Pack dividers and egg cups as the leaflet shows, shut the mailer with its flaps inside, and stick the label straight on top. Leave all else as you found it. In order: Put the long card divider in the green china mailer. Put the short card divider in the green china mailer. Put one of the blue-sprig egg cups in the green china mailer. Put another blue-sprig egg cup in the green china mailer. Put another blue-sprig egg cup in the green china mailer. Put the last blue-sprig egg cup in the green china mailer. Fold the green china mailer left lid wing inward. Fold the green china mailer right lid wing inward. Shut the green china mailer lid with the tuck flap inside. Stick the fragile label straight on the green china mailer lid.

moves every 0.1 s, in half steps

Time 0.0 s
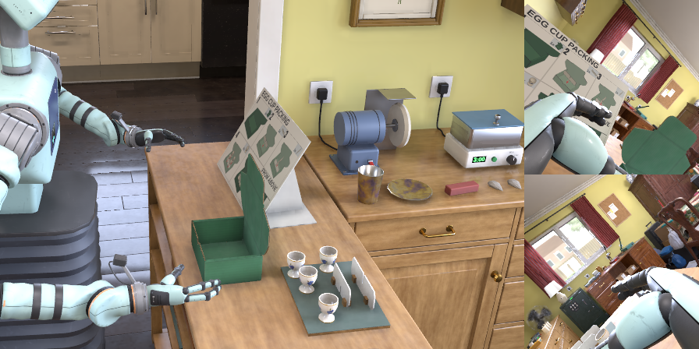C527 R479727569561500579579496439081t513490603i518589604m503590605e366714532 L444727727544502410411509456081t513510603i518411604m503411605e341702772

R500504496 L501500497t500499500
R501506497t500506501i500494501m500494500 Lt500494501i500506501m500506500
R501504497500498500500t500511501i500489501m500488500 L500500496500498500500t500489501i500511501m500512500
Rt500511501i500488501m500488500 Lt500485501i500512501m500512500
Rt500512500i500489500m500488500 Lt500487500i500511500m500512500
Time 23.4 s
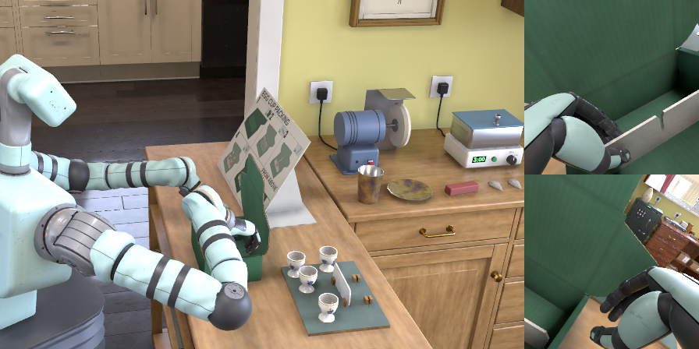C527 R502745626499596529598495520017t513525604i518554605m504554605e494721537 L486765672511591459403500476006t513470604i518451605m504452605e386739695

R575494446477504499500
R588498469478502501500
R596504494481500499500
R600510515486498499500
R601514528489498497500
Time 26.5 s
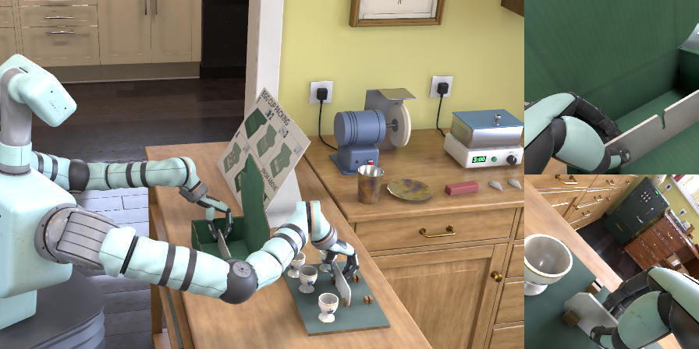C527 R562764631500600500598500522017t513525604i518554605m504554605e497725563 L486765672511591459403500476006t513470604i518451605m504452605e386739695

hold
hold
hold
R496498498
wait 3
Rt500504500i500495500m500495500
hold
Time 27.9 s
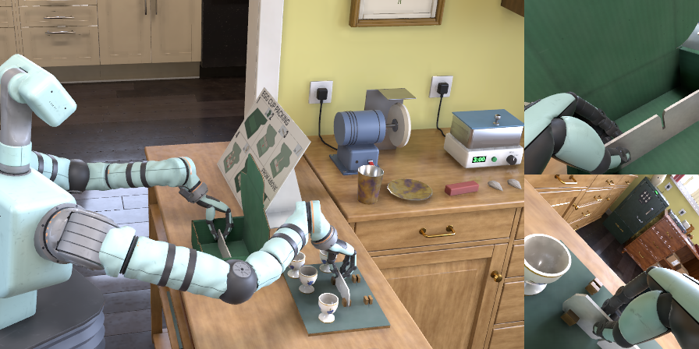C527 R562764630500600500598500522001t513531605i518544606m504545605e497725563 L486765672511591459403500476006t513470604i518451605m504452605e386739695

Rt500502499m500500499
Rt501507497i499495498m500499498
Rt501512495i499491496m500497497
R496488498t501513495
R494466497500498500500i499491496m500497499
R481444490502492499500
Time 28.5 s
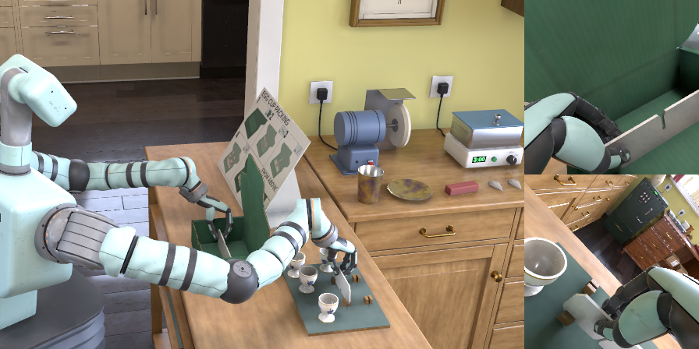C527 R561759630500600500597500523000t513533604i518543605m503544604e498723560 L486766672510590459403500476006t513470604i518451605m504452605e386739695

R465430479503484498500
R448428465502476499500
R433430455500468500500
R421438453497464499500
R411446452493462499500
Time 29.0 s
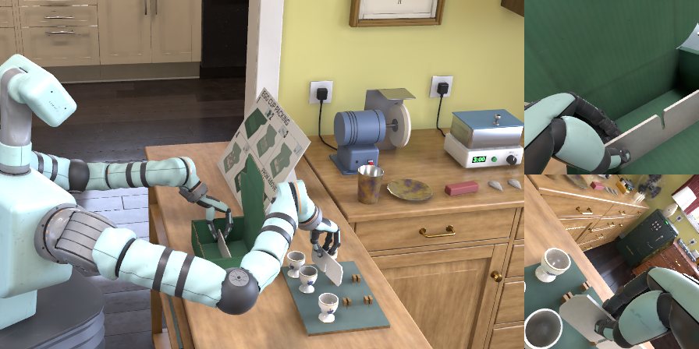C527 R547742621503600501589497545000t513533604i518543605m503545605e497717542 L486765672510591459403500476006t513470604i518451605m504452605e386739695

R405456457490460503500
R398464466490460506500
R392472481490460506500
R390480496492458507500
R389486515495458507500
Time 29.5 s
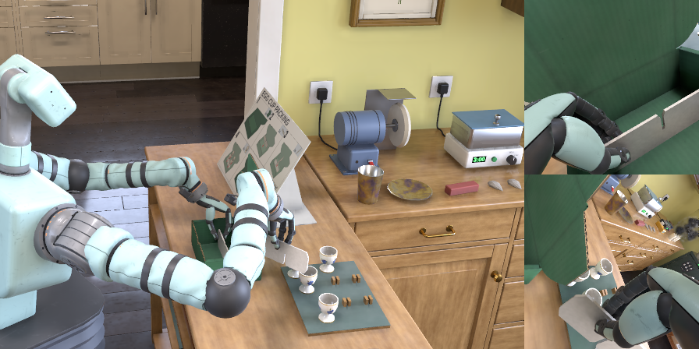C527 R519733614502600494566503575000t512533604i518543605m503545605e493706527 L486765672511590459403500476006t513470604i518451605m504452605e386739695

R390494533498460505500
R395502546500458504500
R401508556502456503500e519536554
R415516569503454505500e520550572
R430526579503452505500e516556585
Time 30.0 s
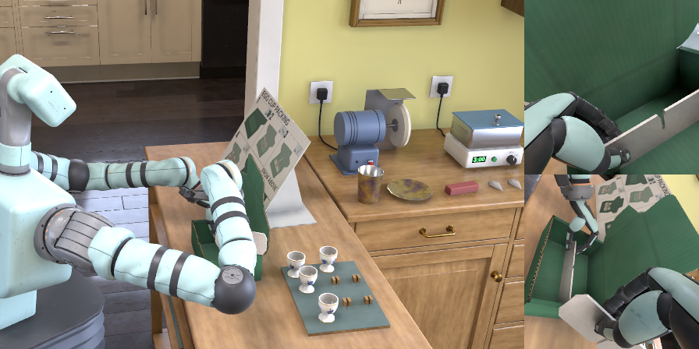C527 R491734629502600495527505596000t512533604i518543605m503545605e497715542 L486765672511591459403500476006t513470604i518451605m504452605e386739695

R448532587503450505500e509562594
R465538593504448507500
R480544599505448504500t502511496m501496498
R487548599508450502500
R489540578507462501500
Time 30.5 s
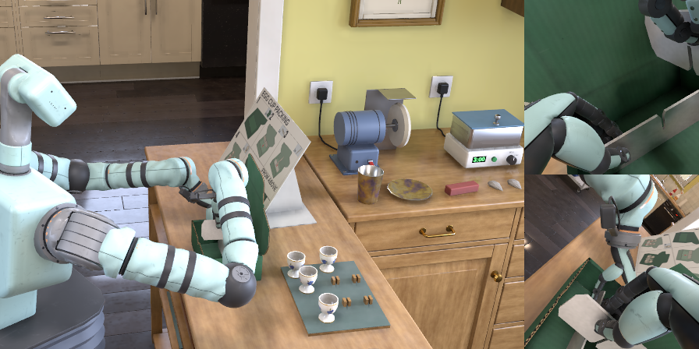C527 R485744652500600498484502599000t513533604i518543605m504545605e496728563 L486765672511591459403500475006t513470604i518451605m504452605e386739695

R493520536504482500500
R496504509
R497502499502500499500
hold
R499506498507502501500
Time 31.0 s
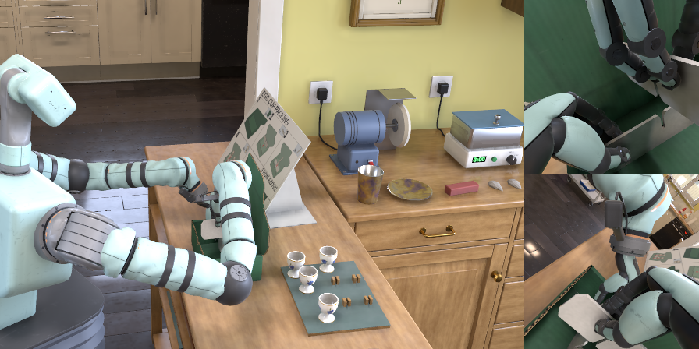C527 R484746657500600500476500597000t513533604i518543605m504545605e495730568 L486765672511591459403500476006t513470604i518451605m504452605e386739695

R502516495517506502500
R501524493519508501500
R500526496
R499526498504502500500e487526498
R498528501
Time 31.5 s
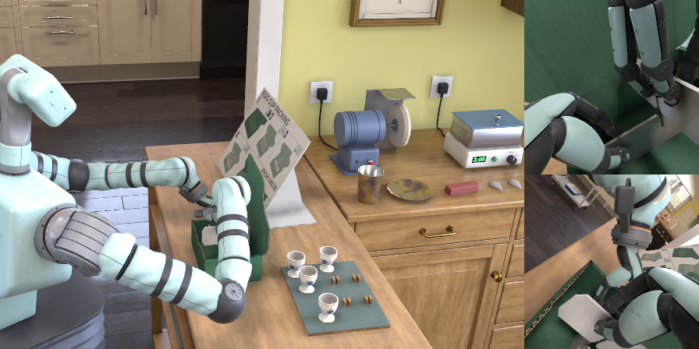C527 R485753657499599511481489597000t513533604i518543605m504545605e491740562 L486765672511591459403500475006t513470604i518451605m504452605e386739695

R497530499
R497530499
R497530499
R497528499
R497528499
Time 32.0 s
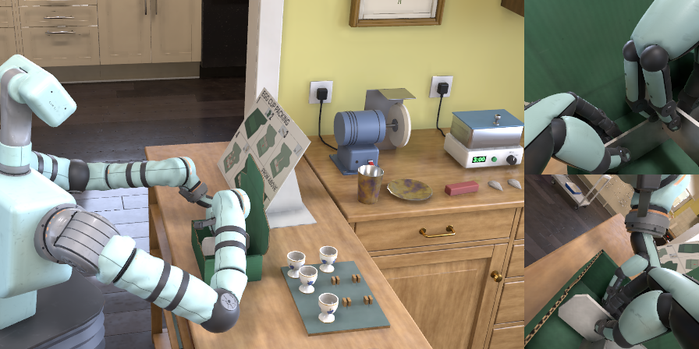C527 R485760657499599511481489597000t513533604i518543605m504545605e489743561 L486765672511591459403500476006t513470604i518451605m504452605e386739695

R497528499
R500524500
R500520500499504498500
R498514501
R498506501500502500500
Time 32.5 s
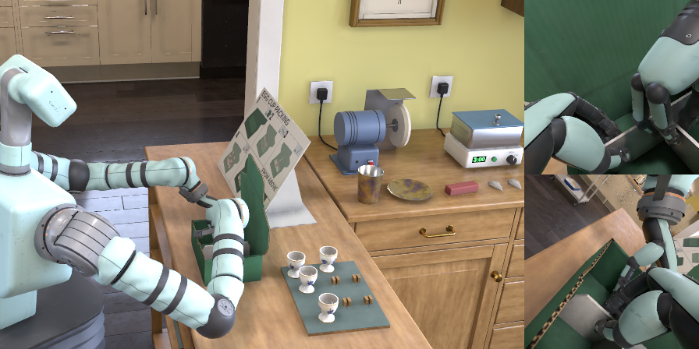C527 R486766657500599510482490598000t513533604i518543605m504545605e487746560 L486765672511590459403500476006t513470604i518451605m504452605e386739695

hold
hold
hold
R497502499500498500500t501506498i499496499m500498499 Lt500506500i500494500m500494500
Rt499500500i500499500m500499500 L497496499t500511500i500489500m500488500
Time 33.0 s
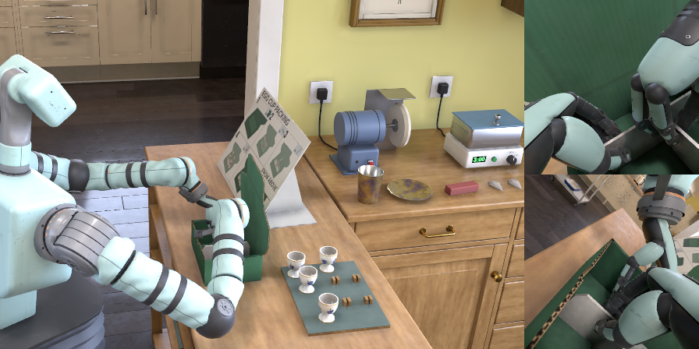C527 R486766657500599511482490598000t513533604i518544606m504545605e487746560 L486765672511590459403500476011t513473604i518449605m504449605e386739695

R498502501500498500500t500499500i500501500m500501500 L497472499t500516500i500484500m500484500
Rt500498500i500501500m500502500 L497448502502502499500t500515500i500485500m500485500
Rt500498500i500502500m500503500 L493436511504506495500
R499496498t500497500i500503500m500503500 L486436524504510491500
R499472498t500491500i500511499m500509500 L474440547507518484500i500499500
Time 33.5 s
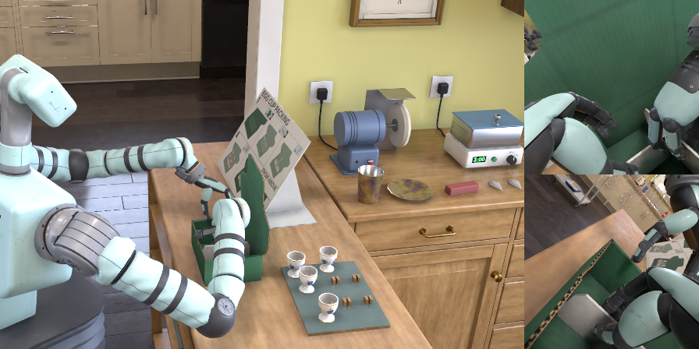C527 R486764657499599510481490598006t512529604i518546605m504548605e487746561 L484751676513591461402506481045t513489604i518432605m503432605e386733699

R498448497499502498500t500486500i500516499m500514500 L464446571511522480500
R503440485499498498500t500482500i500520500m500516500e521466500 L456456585514524476500
R515440469500494496500t500480500i500520500m500518500e520464486 L453462591515524473500
R527446443500488491500i500515500m499515500e520458463 L451462592515524473500
R539454423498482488500t500492500e518458442 L453466587516522475500
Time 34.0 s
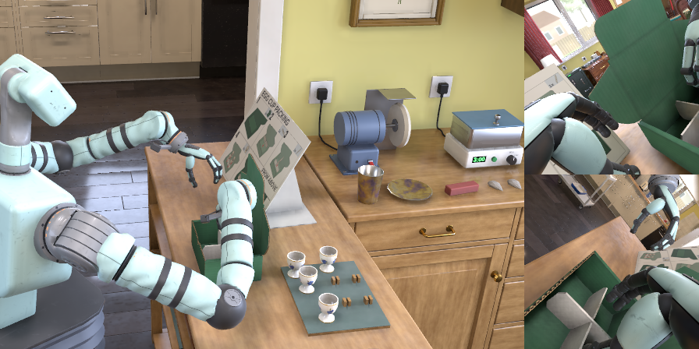C527 R491749648504599510475491596055t512505604i518573605m504572605e492737556 L473738701527591469405530506045t513490604i518432605m503432605e372732708

R547468409499478487500e509466431 L470480552510512485500
R552482401500478488500e498474423 L490496515504504495500
R557494399503478489500e488484422 L500500500
R560504399505480488500e481492426 L499500498500500500500
R564512406505480488500e479498438
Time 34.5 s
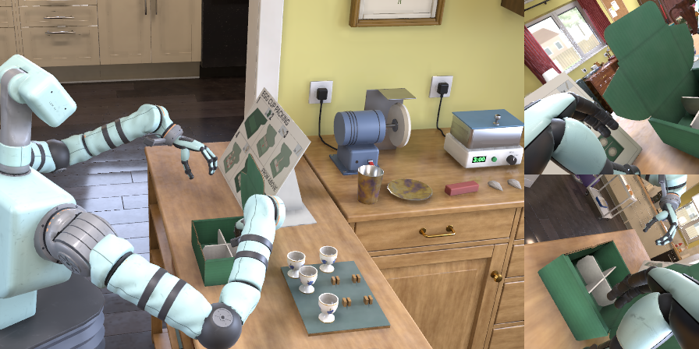C527 R506745621514598515455492589058t512504604i518575605m503575605e490731534 L471737705530591471407534510045t513490604i518432605m503432605e369732710

R571512418506482487500e481502458 L497502499
R582512446510482485500
R591516478512482484500
R587520520510484485500
R575522556511486487500
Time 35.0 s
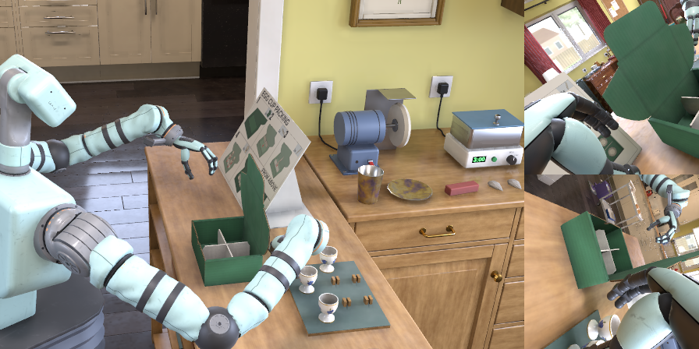C527 R530749616521593529440490579058t512504604i518575605m503575605e489734535 L471737705530591471406534510045t513490604i518432605m503432605e369732709

R552522583509488488500
R528520602506488490500
R510518611504488491500
R498514607501490490500
R495508567501494493500
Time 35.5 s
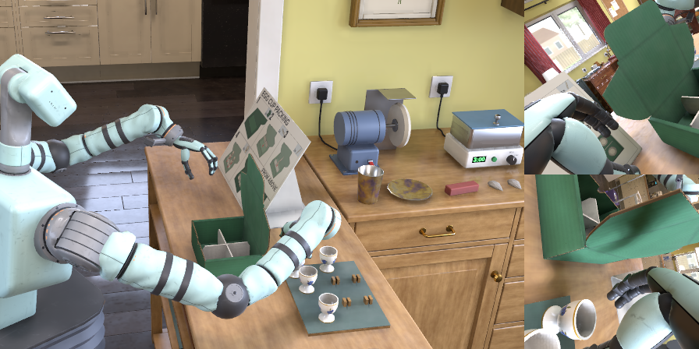C527 R536753643524590535430491571058t512504604i518575605m503575605e493734562 L471737705530591471406534510045t513490604i518432605m503432605e369732709

hold
R497502502
hold
hold
hold
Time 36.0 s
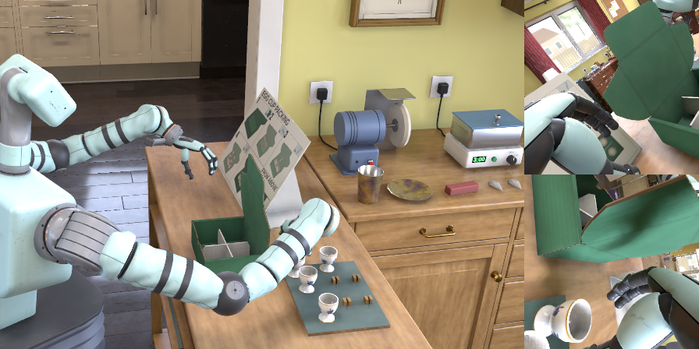C527 R536753644525590535430491571058t512504604i518575605m503575605e493734564 L471737705530591471407534510045t513490604i518432605m503432605e369732709

R497504499
R499504498
hold
hold
hold
R496522500
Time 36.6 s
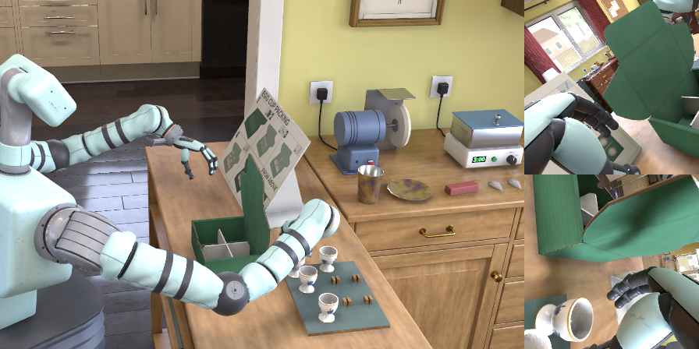C527 R536754644525590535430491571058t512504604i518575605m503575605e493734564 L471737705530591471407534510045t513490604i518432605m503432605e369732709

R494540501
R496540500500502500500
R496532498
R496516498
hold
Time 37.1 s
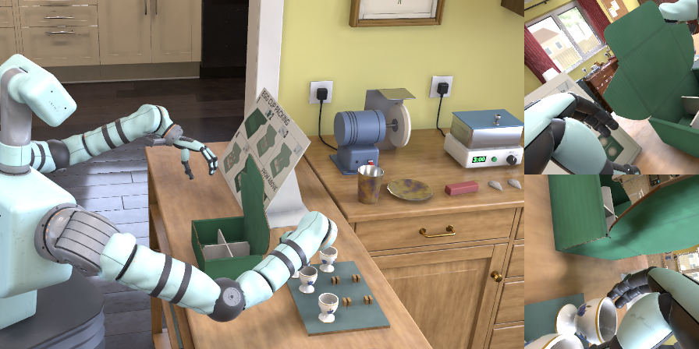C527 R535762644525590535431491572058t512504604i518575605m503575605e491738564 L471737705530591471407534510045t513490604i518432605m503432605e369732709

R497502499
hold
Rt500504500i500496500m500497500
R497500499t500510500i500490500m500492500
Rt500513500i500487500m500488500
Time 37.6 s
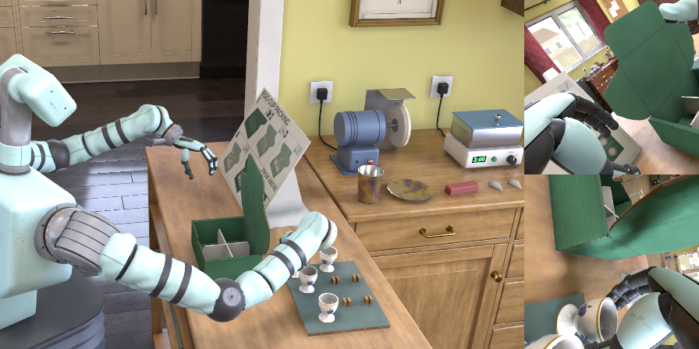C527 R535762644525590535431491572047t512509604i518568605m503570605e491738564 L471737705530591471407534510045t513490604i518432605m503432605e369732709

Rt500503500i500496500m500494500
Rt501504500i500498500m501500500
Rt501508500i499496500m500502500
R497496499t501511499i499494500m500500499
R497472495
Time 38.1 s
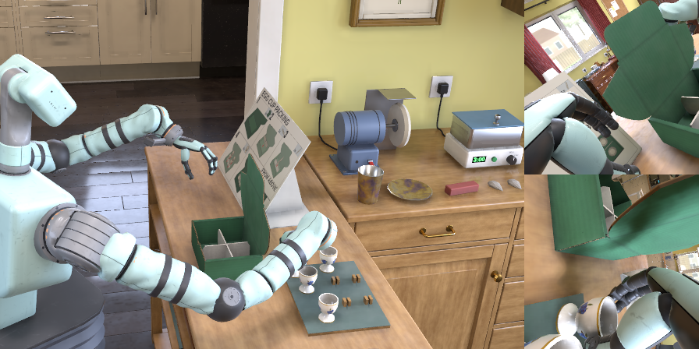C527 R535761644525590535431491572040t513514605i517567606m503567605e491738564 L471737705530591471407534510045t513490604i518432605m503432605e369732709

R495444487t500510499i500490499m500496500
R489422469501504502500i500489498m500496500
R486412451504506502500t500510498e512474456
R481410437504508502500e510474444
R475412431501510502500i500491499m500498500
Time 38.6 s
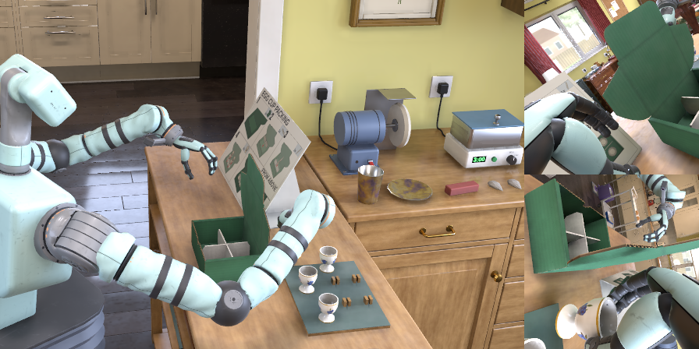C527 R532739632527590535435490575039t512513604i518565605m503565605e494732553 L471737705530591471407534510045t513490604i518432605m503432605e369732709

R463416431497512499500
R449420435496514498500
R431432452493516499500
R415448477489518501500
R412474515488518502500e507464492
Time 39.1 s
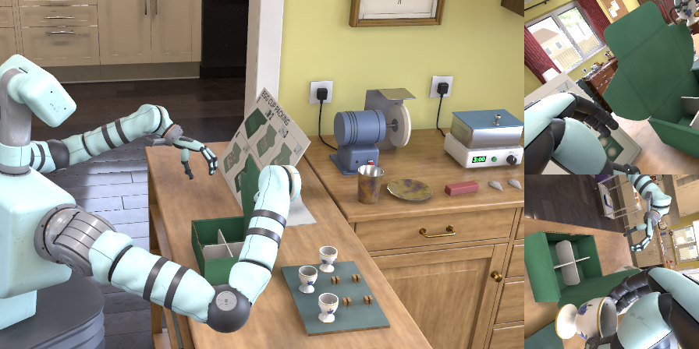C527 R515721620533591524448497585039t512514604i518565605m503565605e494720534 L471737705530591471407534510045t513490604i518432605m503432605e369732709

R414498551489516504500e515478531
R428518580493514504500e519496563
R444530596498512501500e518514584
R457540603502510499500e511530593
R467546604506510499500e501540596
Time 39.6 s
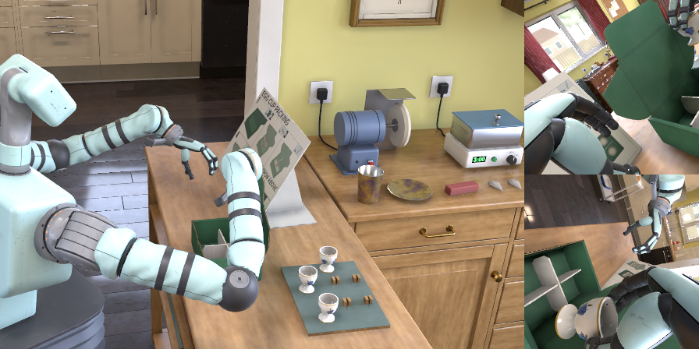C527 R500728644535592516459500591039t512514604i518566605m503565605e498720550 L471737705530591471406534510045t513490604i518432605m503432605e369732709

R476550603509510500500e490548593
R480554603511510499500
R481556605512510498500
R484552597512510498500
R488532560
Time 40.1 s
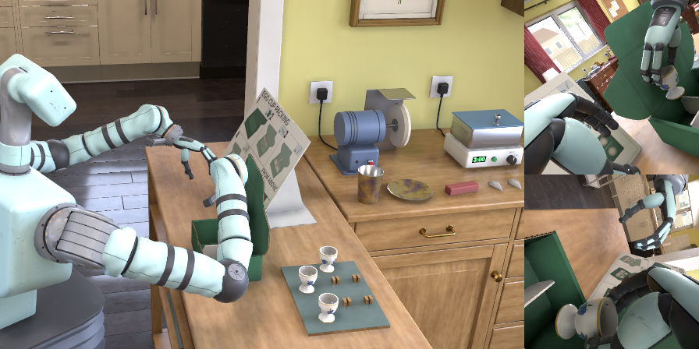C527 R496742671537591520467493594039t512514604i518566605m503565605e493733573 L471737705530591471407534510045t513490604i518432605m503432605e369732709

R493512520
R496502500503500498500
hold
hold
R502528499
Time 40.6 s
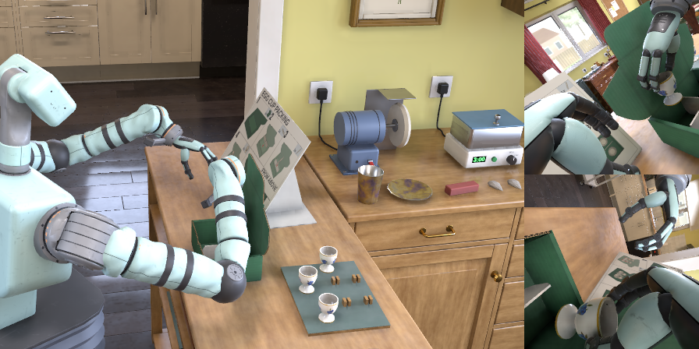C527 R496743672538590521468491594039t512514604i518566605m503565605e492734575 L471737705530591471407534510045t513490604i518432605m503432605e369732709

R503554498
R502562496
R500560496
R499558498
R497552499e481530499
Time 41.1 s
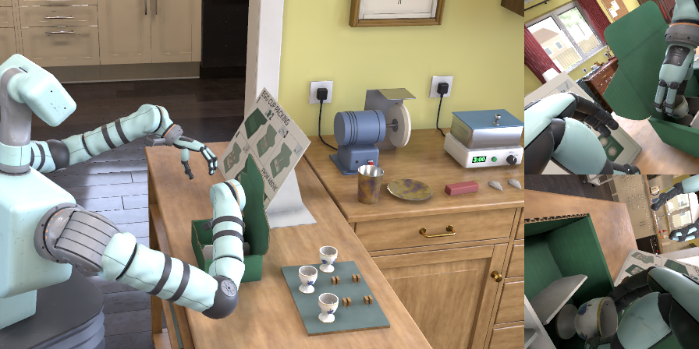C527 R497759671538590521467491594039t512514604i518566605m503565605e488742572 L471737705530591471407534510045t513490604i518432605m503432605e369732709

R497540499
R499528498t502511499
R498516497
hold
hold
hold
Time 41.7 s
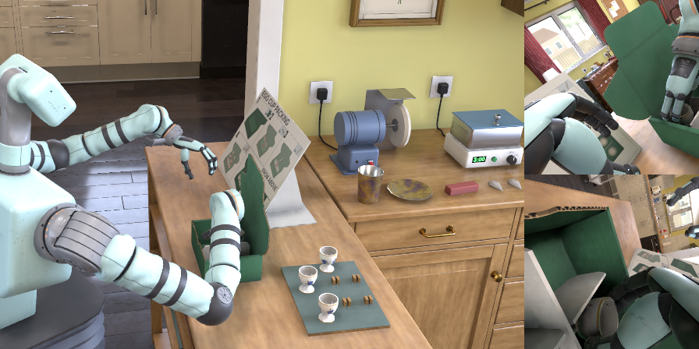C527 R497764671538590521467491594039t512513604i518565605m503565605e485746571 L471737705530591471407534510045t513490604i518432605m503432605e369732709

R500502500500498500500t501506500i499495500m500499500
Rt500501500i500500501m500499500
Rt500499500i500501500m500501500
R499496498t500499500i500502500m500502500
R499470494t500498500i500502499m500503500
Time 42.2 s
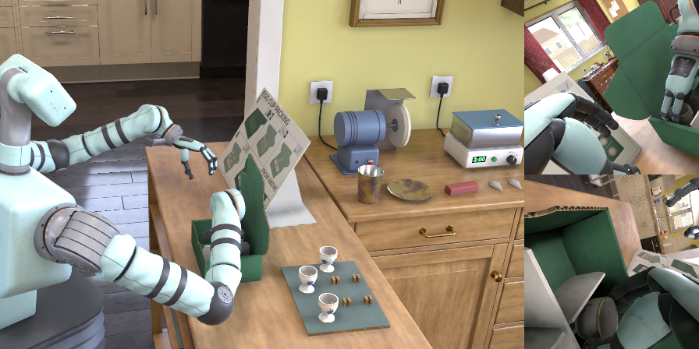C527 R497763671537590521467491594043t512512605i518568606m503566605e486746571 L471737705530591471407534510045t513490604i518432605m503432605e369732709

R499440487502502499500t500497500i500503500m500503500
R501432465502504499500t500494500i500505500m500506500
R503434441504506500500i500504500
R506436421506506499500
R507440411506504499500
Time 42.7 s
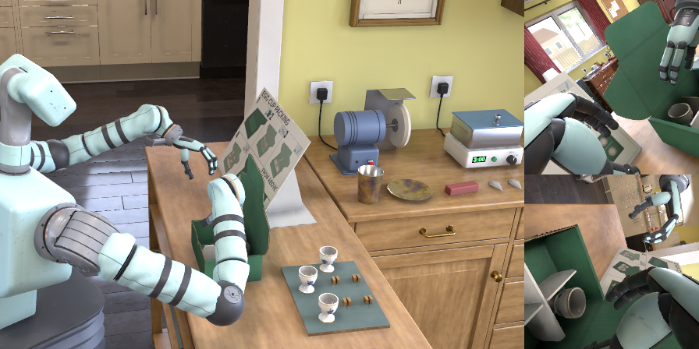C527 R498744657540589524471488595054t512506605i518572606m503572605e491738561 L471737705530591471407534510045t513490604i518432605m503432605e369732709

R510442407506506499500e511470418
R514442407505506502500e507466418
R520438410505508502500e505456419
R529438417504510500500e501452424
R546444428504512500500e497456437
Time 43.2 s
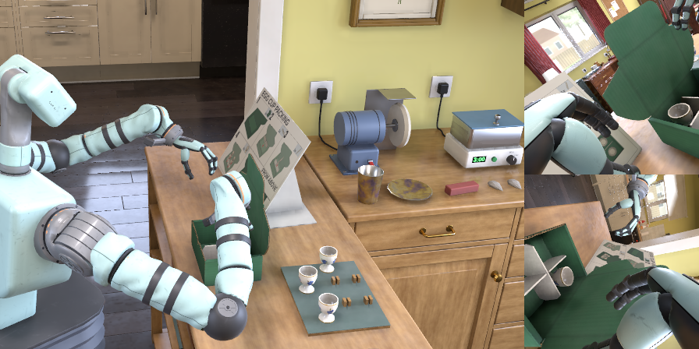C527 R504727633542587526478482596054t512506605i518573605m503573605e493728538 L471737705530591471407534510045t513490604i518432605m503432605e369732709

R564456443504514500500e495466455
R581480464501516502500e497486483
R589508482498518501500
R588540496497516502500
R579566506492514502500
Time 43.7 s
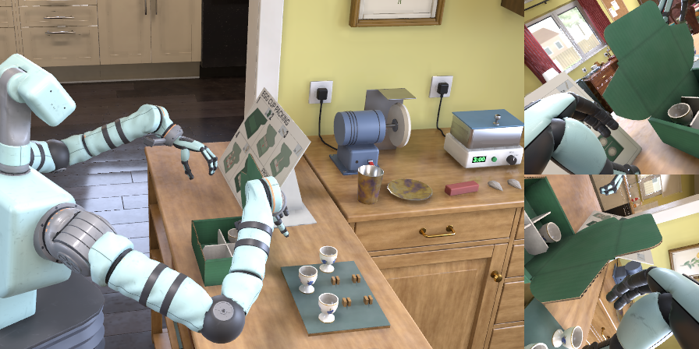C527 R527729627543588520492482598054t512506605i518573605m503573605e491726533 L471737705530591471407534510045t513490604i518432605m503432605e369732709

R568584510489512501500
R559592510489510501500
R551598508491510500500e493544536
R543594503491510500500e492542534
R524560502
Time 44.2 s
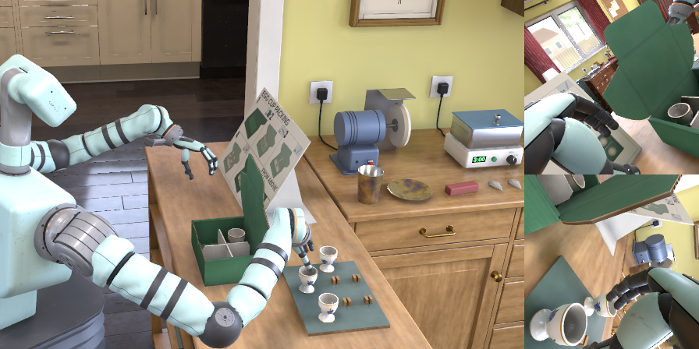C527 R542753628542591508501491600054t512506605i518573605m503573605e490736541 L471737705530591471406534510045t513490604i518432605m503432605e369732709

R505522502497502499500
hold
hold
hold
hold
R497522499499502498500t500498500i500502500m500502500
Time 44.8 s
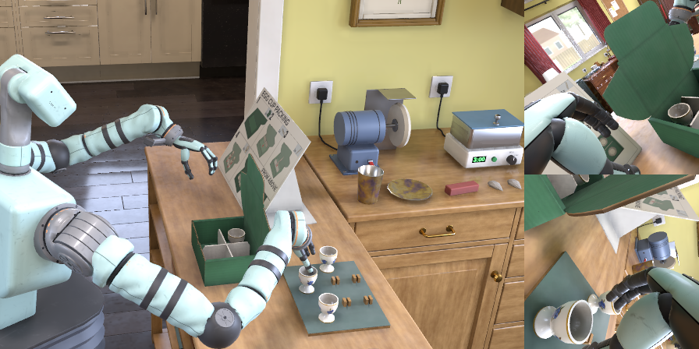C527 R542754628542590507501491600054t512506605i518573605m503573605e490737542 L471737705530591471407534510045t513490604i518432605m503432605e369732709

R497542499
R497542499
R497532499
R497518499
hold
